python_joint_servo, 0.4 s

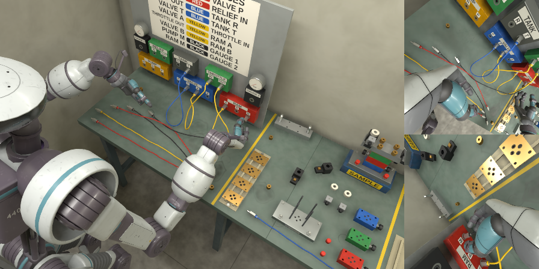R joints 30 8 7 110 9 -70 153, 786 -323 930, 97 22 -8, 0 -34 -94, 37, tips 21 29 153, 33 86 155, 9 87 154. L joints 50 43 -30 123 72 -83 124, 590 60 1022, -7 -93 -35, -40 -30 87, 16, tips 22 -33 153, 23 -84 155, 9 -55 92. Torso joints 501. Base. Camera -68 -651 2067, 50 32 -80, 56 -83 2
right.servo_j([0.531, 0.133, 0.117, 1.927, 0.156, -1.225, 2.675])
right.gripper.move(0.037)
right.move_thumb(0.021, 0.029, 0.153)
right.move_index(0.033, 0.086, 0.155)
right.move_middle(0.009, 0.087, 0.154)
left.servo_j([0.867, 0.746, -0.525, 2.149, 1.249, -1.446, 2.165])
left.gripper.move(0.016)
left.move_thumb(0.022, -0.033, 0.153)
left.move_index(0.023, -0.084, 0.155)
left.move_middle(0.009, -0.055, 0.092)
torso.move(0.501)
base.move(0.000, 0.000, 0.000)

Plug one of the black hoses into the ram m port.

right.servo_j([0.555, 0.120, 0.108, 1.855, 0.139, -1.174, 2.667])
right.move_thumb(0.022, 0.029, 0.153)
right.move_index(0.033, 0.086, 0.154)
left.servo_j([0.866, 0.746, -0.526, 2.149, 1.249, -1.445, 2.165])
left.move_middle(0.009, -0.055, 0.093)
